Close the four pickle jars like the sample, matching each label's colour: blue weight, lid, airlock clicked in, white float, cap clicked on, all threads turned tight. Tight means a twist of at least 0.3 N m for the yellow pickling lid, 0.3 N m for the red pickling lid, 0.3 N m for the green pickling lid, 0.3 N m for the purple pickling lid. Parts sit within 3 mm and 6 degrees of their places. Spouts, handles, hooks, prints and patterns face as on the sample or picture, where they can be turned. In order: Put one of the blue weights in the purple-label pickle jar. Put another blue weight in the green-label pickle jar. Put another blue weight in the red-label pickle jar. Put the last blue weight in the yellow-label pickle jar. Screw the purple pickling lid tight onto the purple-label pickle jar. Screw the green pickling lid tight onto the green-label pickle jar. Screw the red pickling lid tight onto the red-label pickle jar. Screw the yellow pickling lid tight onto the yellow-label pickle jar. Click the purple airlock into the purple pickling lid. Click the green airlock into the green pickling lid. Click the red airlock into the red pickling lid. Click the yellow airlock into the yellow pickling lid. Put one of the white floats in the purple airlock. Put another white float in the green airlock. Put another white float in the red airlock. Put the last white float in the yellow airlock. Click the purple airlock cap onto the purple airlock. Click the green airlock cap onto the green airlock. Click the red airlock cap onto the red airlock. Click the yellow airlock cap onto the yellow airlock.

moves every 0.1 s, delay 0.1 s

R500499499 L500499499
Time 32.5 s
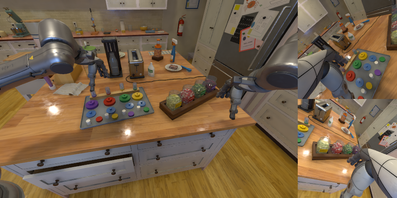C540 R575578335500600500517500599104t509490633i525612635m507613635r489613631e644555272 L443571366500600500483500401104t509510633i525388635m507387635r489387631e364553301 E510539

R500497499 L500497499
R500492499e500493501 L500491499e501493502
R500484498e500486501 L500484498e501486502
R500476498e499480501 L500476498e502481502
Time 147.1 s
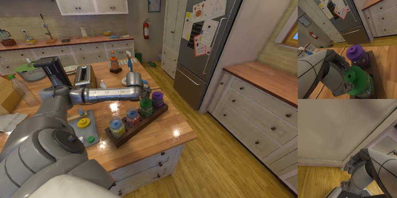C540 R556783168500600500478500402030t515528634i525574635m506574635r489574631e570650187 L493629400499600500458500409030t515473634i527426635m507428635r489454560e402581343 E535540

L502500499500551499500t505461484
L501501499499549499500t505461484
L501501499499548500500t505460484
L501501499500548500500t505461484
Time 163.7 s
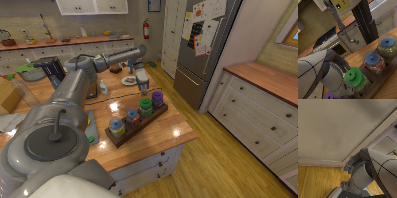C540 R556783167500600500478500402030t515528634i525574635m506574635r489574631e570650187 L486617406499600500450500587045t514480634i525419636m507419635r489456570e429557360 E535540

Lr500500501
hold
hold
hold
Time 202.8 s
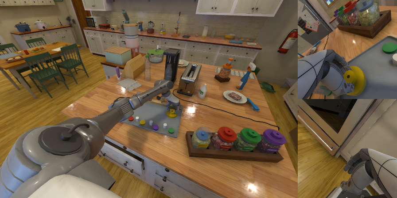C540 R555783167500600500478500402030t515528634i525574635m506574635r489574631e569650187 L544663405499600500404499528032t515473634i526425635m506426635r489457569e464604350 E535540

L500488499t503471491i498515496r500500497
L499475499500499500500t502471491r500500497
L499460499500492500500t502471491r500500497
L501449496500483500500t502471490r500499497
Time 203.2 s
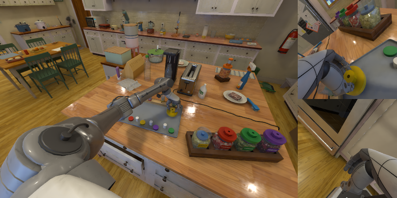C540 R555783167500600500478500402030t515528634i525574635m506574635r489574631e569650186 L543657405499600500403499526031t515473634i526425635m507426635r489457566e463603350 E535540

L506445483500474500500t503469490i498516496m499516494r500499497
L513447468500469499500t503465487i498518495m499518493r500499497
L520453454500467499500t504461485i497520494m499520492
L524459447500467500500t504460483i497521493r500499498e506519487
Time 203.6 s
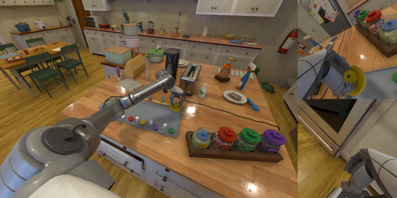C540 R555783167500600500478500403030t515528634i525574635m506574635r489574631e569650187 L547635397499600500401500489031t515473634i526426635m506427635r489455562e453605350 E535540

L526463443500467500500t504460483
L527464443500467500500t504460483r500498499
L527468441500466500500t504460484m500520491
L527471439500466500500t504461484
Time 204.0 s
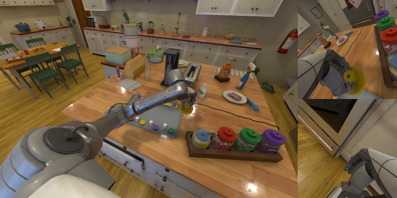C540 R555784167500600500478500403030t515528634i525574635m506574635r489574631e569650187 L557621376500600500416500445030t515473634i526425635m506427635r489454560e459612345 E535540

L527474438500466500500t504460483
L528476438500468501500t504460483e563488491
L526481444500473501500t504460483e539445526
L521486454500477501500t504460483e523409548
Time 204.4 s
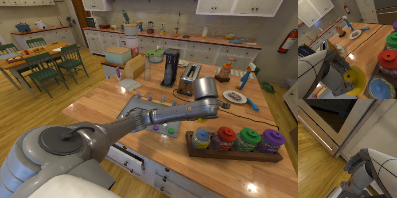C540 R555784168500600500478500402030t515528634i525574635m506574635r489574631e568650188 L569611351501600500449501414030t515473634i526426635m507427635r489453560e481613340 E535540

L509498471499483501500t504460483e514416539
L504509483t504460483e509452518
L501511491499498501500t504460483e503481506
L500506497t504460483e501494502
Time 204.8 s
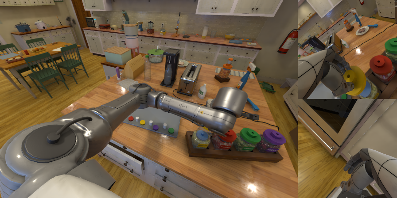C540 R555784168500600500478500402030t515528634i525574635m506574635r489574631e568650187 L574611340500600501467501406030t515473634i526426635m507427635r489453560e488585354 E535540

Lt504460483
Lt504460483
Lt504460484
L498510499499500500500t504460484e496498502
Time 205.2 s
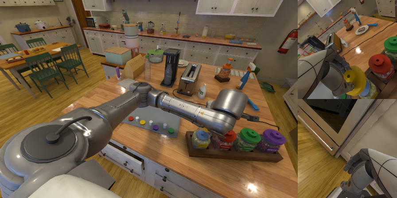C540 R555784168500600500478500402030t515528634i525574635m506574635r489574631e568650187 L574612340500600501467500406030t515473634i526426635m507427635r489453560e488583354 E535540

L496527498t504460484e491495505
L496535498t504460484e491493506
L496531499t504460484e493497504
L498522499t504460484e496502501
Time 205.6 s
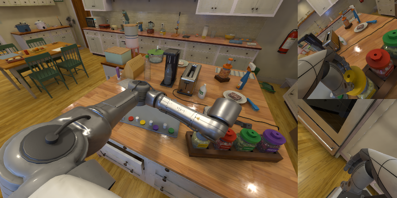C540 R555784168500600500478500402030t515528634i525574635m506574635r489574631e569650187 L573623339499600500467500406030t515473634i526426635m507427635r489453560e486582356 E535540

L499514499t504460484
L499509499t504460484
L499507500t504460484
L498508500t504460483m499519492
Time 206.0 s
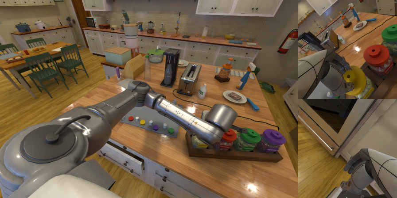C540 R555784168500600501478500402030t515528634i525574635m506574635r489574631e569650187 L573628340500600500467500406031t515473634i526426635m507427635r489453560e486583356 E535540

L498507500499500500500t504459483
Lt504459483
Lt504458483i497519494m500518493
Lt504458483
L499502500t504458483
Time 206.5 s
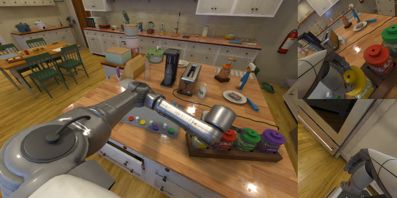C540 R555784168500600501478500403030t515528634i525574635m506574635r489574631e569650188 L573628340501600501467501406031t514474634i526427634m506428634r489453560e486583356 E535540

L499497500t504458482
L499489500t504458483
L499481500t504459483e501483505
L498481499t504459483i496521493e502480505
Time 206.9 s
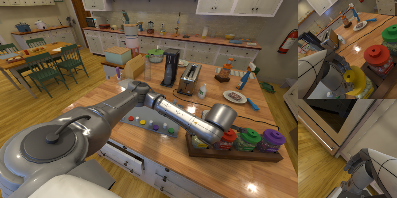C540 R555783168500600500478500403030t515528634i525574635m506574635r489574631e569650187 L573627340500600500467500406031t515473634i527426635m507427635r489453560e485582356 E535540

L498489498t504459483
L498496498t504459483
Lt504459483
Lt504459483
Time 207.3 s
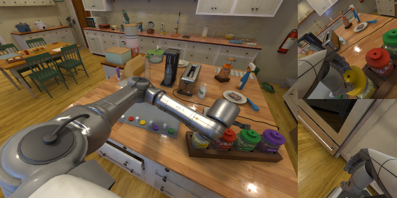C540 R555784168500600501478500403030t515528634i525574635m506574635r489574631e568650188 L573622339500600500467500406031t515473634i526426635m507427635r489453560e486578357 E535540

L499505500t504459483
L499513500t504459483
L499516500t504459483
L498512500t504459483
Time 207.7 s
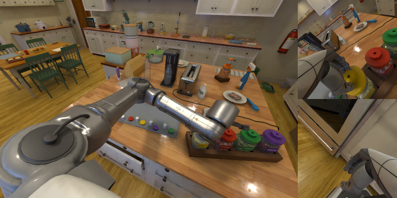C540 R555784168500600500478500403030t515528634i525574635m506574635r489574631e568650188 L573625340500600499467499406031t515473634i526426635m507427635r489453560e486579357 E535540

L498508500t504459483
L499507500t504459483
L499507499t504459483
Lt504459483i497520494
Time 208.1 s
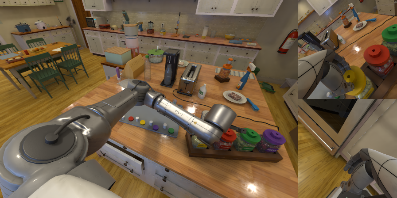C540 R555784168500600501478500402030t515528634i525574635m506574635r489574631e568650188 L573628340500600500467500406031t515474634i526426635m507427635r489453560e485581356 E535540

L498506500t504459483
Lt504459483
Lt504459483
L498502500t504459483
L498497500t504458483
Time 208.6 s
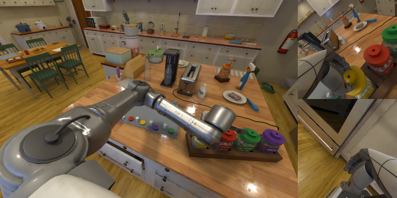C540 R555784168500600501478500403030t515528634i525574635m506574635r489574631e568650188 L573629340501600501467501406031t515474634i526427635m507427634r489453560e486582357 E535540

L498489500t504459483m499518493
L498481500499500500500t504459483e501487504
L498481499t504460483i497521493
L499488498t503460483m500519492
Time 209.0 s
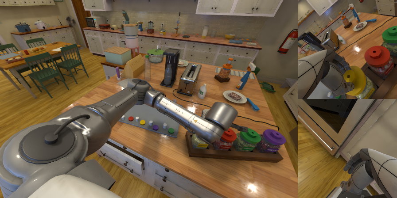C540 R555784167500600500478500402030t515528634i525574635m506574635r489574631e568650187 L573625340500600500467500406031t515473634i525426635m506427635r489453560e485579357 E535540

Lt503460484
Lt503460484
L499500500t503460484
L499505500t503460484
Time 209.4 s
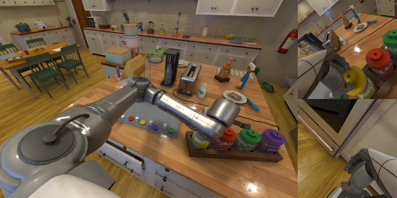C540 R555783168500600500478500402030t515528634i525574635m506574635r489574631e569650187 L573622340500600500467500406031t515473634i526426635m507427635r489453560e486577357 E535540

L499513500t503460484
L499516499t503460484
L498513499t503460484
L498509500t503460484
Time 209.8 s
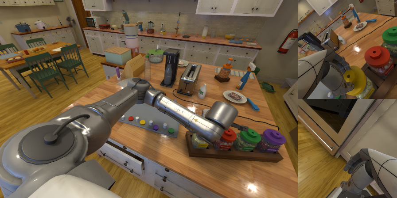C540 R555783168500600500478500403030t515528634i525574635m506574635r489574631e569650187 L573626340500600500467500406031t515473634i526426635m507427635r489453560e485580357 E535540

L499508500t503460483m499519493
L499508500t503459483
Lt503459483m499518493
L498506501499500501500t503459483
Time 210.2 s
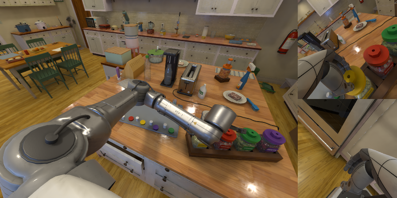C540 R555784168500600501478501402030t515528634i525574635m506574635r489574631e569650188 L574628340501600501467501406031t515474634i526427635m507427635r489453560e486581357 E535540

Lt503459483
Lt503458483
L498505501499513501500t503458483m500517494
L498504501499533501500t503458483e470486513
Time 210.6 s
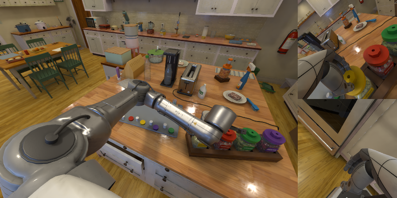C540 R555784168500600501478500403030t515528634i525574635m506574635r489574631e569650188 L574628340500600501465501406031t515474634i525427635m506428634r489453560e486581357 E535540

L497504501498548501500t503458483e457480516
L497500500498553500500t503460483m500519492e455477515
L498500499499554500500t503460483i497522493
L498500499499554500500t503460484
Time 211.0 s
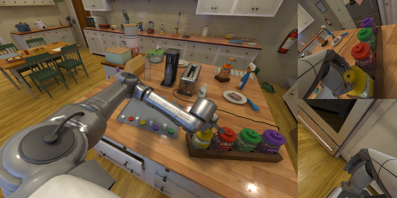C540 R555784167500600500478500403030t515528634i525574635m506574635r489574631e568650187 L573630340499600501416500446030t515473634i526425635m507427635r489453560e472575361 E535540

L498501499499554500500t503461484e483462508
L498501498498554500500t503460484
L498501499498550500500t503460484e515443502
L499501500499543499500t503460484
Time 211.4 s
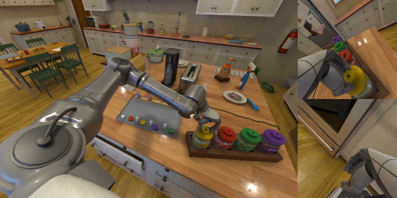C540 R555783167500600500478500402030t515528634i525574635m506574635r489574631e569650187 L573629340499600501402499519031t515473634i526425635m507426635r489453560e466559364 E535540

L499501500500538499500t503460484e518495497
L499501500500542501500t503461484e518528497
L498500499499549501500t503460484
L498500499499553501500t502461484
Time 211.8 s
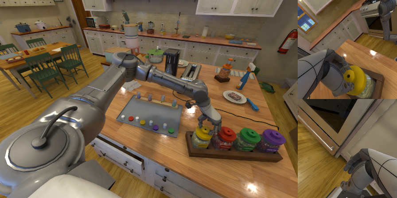C540 R555784168500600501478500402030t515528634i525574635m506574635r489574631e568650188 L574630341500600501429499570031t515473634i526425635m508426635r489453560e473554364 E535540

L499501499499554501500t502460484
L499501498500554501500t502461484e554511481
Re499500502 L499500498500554501500t502461484
L498500499500553501500t502460484e553496476
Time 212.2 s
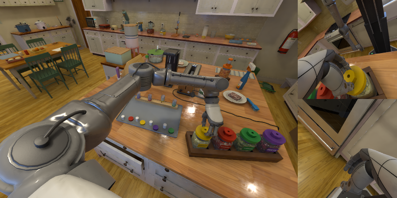C540 R555784168500600501478500403030t515528634i525574635m506574635r489574631e568651188 L574630340501600500496500600031t515473634i526426635m508427635r489453560e489563359 E535540

L498500499500552501500t502460484
L498500499501537501500t502460484
L498500500501517501500t502460484
Lt502460484
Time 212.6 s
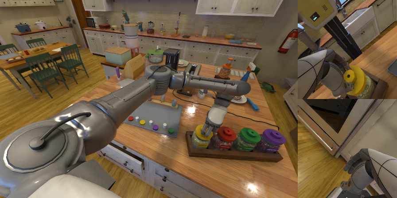C540 R554784168500600501478500402030t515528634i525574635m506574635r489574631e568650187 L574630340500600500553500585030t515473634i526426635m508427635r489453560e506562351 E535540

Lt502460484
Lt502466488i497519495m499516494
L498499500500501501500t500485496i499508498m500507498
L498499500500502500500t500501500i500500499m501500500e504497498
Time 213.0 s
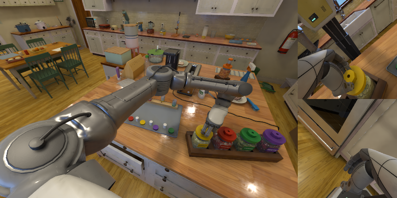C540 R555784168500600500478500402030t515528634i525574635m506574635r489574631e569650187 L574630340500600500554500584031t515473634i526425635m507427635r489453560e508562350 E535540

L498499500i500499500m500499500
hold
L497498500500499500500t500500499i500500501m500499500
L498497500500497500500t500501500i500498500m500498500
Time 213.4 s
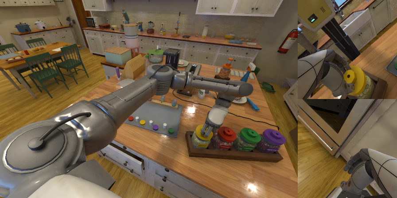C540 R555784168500600501478500403030t515528634i525574635m506574635r489574631e568650187 L574630340500600500556500583035t514475634i526423635m507425636r489453560e508561350 E535540

L498498500500481500500t499506500i500494500m500494500r500501502
L498499500500461500500t499509500i500491500m500491499r500501505e469500517
L497499501500448500500t499506500m500494499r500501506
L497498501500444499500i500497500m499497500r500501506e451496523
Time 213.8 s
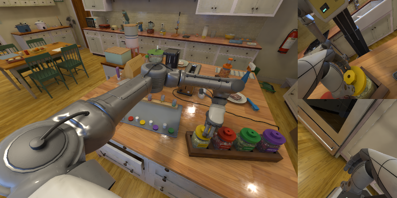C540 R554783168500600501478500402030t515528634i525574635m506574635r489574631e568650187 L574629340499600501523499597049t513482634i526416636m508417635r489454564e502560353 E535540

Re498499503 L497499500500443499500i500501499r500501505
L497499499500444499500t500499500r500502504
L498499499499447499500i500501500r500501503e456482513
L499498499500450498500r500501502e467468508
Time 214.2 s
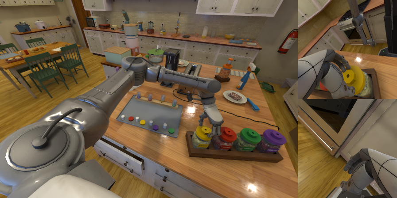C540 R555784167500600500478500403030t515528634i525574635m506574635r489574631e569650187 L574630340498600501448498585051t513483634i526416635m507416636r489456570e483557361 E535540

L499499499500454498500e478462504
L498499498500460498500e484474502
L498498496499464498500e481509503
L498499495499464499500e473547504
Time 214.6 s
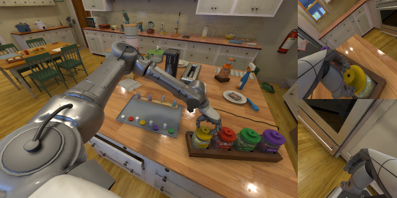C540 R555784168500600500478500403030t515528634i525574635m506574635r489574631e568650188 L573630341498600501408498540050t513482634i526416635m507416636r489457571e472545364 E535540

Re501500499 L498500498500455499500e478564501
L499499500501448498500
L500498499501444498500
L501499498501443499500
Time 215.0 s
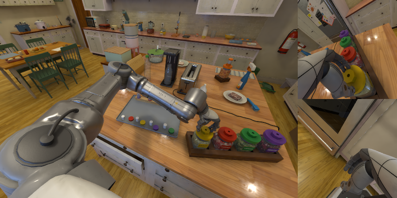C540 R555784167500600500478500402030t515528634i525574635m506574635r489574631e569650187 L573629340499600499403499477050t513482634i526416635m507416636r489457571e465564364 E535540

L502499497501444499500e538528488
L501499498502451500500
L500498498502470500500
hold
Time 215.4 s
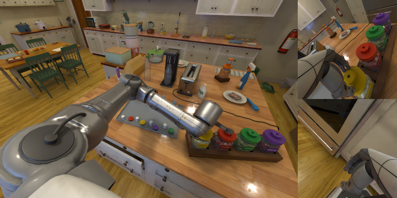C540 R555784168500600500478500403030t515528634i525574635m506574635r489574631e568650188 L573629340500600499442499418050t513482634i526416635m507416636r489457571e476576360 E535540

L498499500501498500500
hold
Lt500498501i500503500m500503500
L499500499t501496501i500505500m500506500
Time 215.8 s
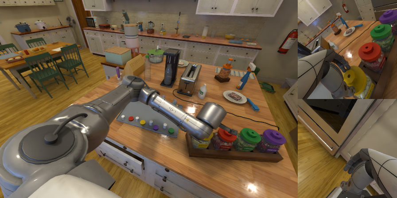C540 R555784168500600500478500403030t515528634i525574635m506574635r489574631e568650187 L573629340500600500446500416050t513482634i526416635m507416636r489457571e479578359 E535540

L499501498t501496500i500505500
Lt501495500i500505500m500506500
Lt501495500i500505500m500506500
Li500505500m500506500
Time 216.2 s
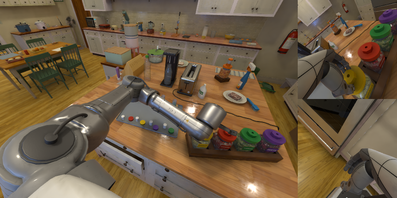C540 R555784168500600500478500402030t515528634i525574635m506574635r489574631e568650188 L573630340500600500446500416039t514477634i526422635m506423636r489457571e479578359 E535540

Lt501496500i499500500m500500499
Lt501495500
Lt501489498i499507499m500507498r500500499
Lt502475492i498516496m500516495r500500497
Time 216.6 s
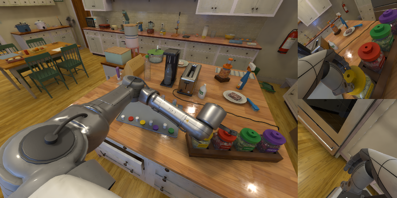C540 R555784168500600500478500402030t515528634i525574635m506574635r489574631e568650187 L573630340500600500446500416035t515473635i526422636m506423635r489457571e479578359 E535540

L499500500500505500500t504462484i498524493m499523491
L499500500500523500500t504461484i497523493m499522491r500500497
L499500499500540500500t504460483i497523493m499522491r500500497e468483511
L498500499500548500500t504461483m500521492r500500497
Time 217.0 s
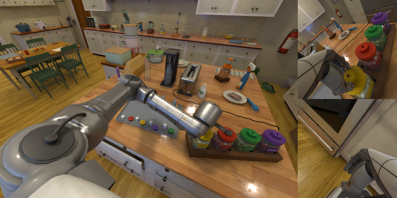C540 R555784168500600500478500402030t515528634i525574635m506574635r489574631e568650188 L573630340500600500430500429030t515472634i526424635m506426635r489457568e476577360 E535540

L498500499500549500500t504461483r500500497
L499501499499550500500t504461483r500499497e480466508
L499501499499549500500t504461483r500499497
L499501499499545500500t504461483r500499497
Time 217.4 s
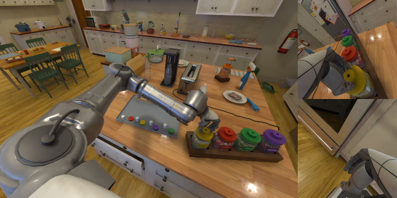C540 R555783167500600500478500402030t515528634i525574635m506574635r489574631e569650187 L573630340499600501401500490030t515471634i526424635m506426635r489456564e466566364 E535540

L499501499499541501500t503461483e516457500
L499501500499539501500t503461484r500499498
L499500499500538501500t503461484e519495497
L499500499500539501500t503461484r500498499
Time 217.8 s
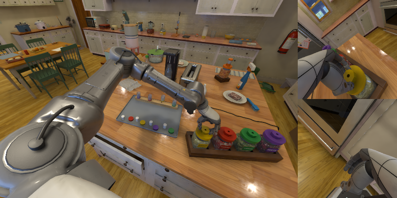C540 R555784168500600500478500403030t515528634i525574635m506574635r489574631e568650187 L573630341500600501411499546030t515472634i526424635m506426635r489455561e470549364 E535540

L498501499499543501500t503461483
L498500498499547501500t503461483
L498500498500550501500t503461483
L499500498500550501500t503461483
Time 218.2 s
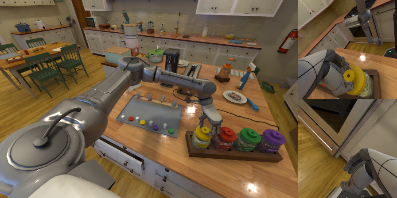C540 R555784167500600500478500403030t515528634i525574635m506574635r489574631e568650187 L573630340500600500454500589030t515472634i526425635m506427635r489453560e479558362 E535540

L499500498500550501500t503460483e549508481
L499500498501550501500t503460483m500520492
L498500498501550501500t503460483e551496476
L498500498501545501500t503460483
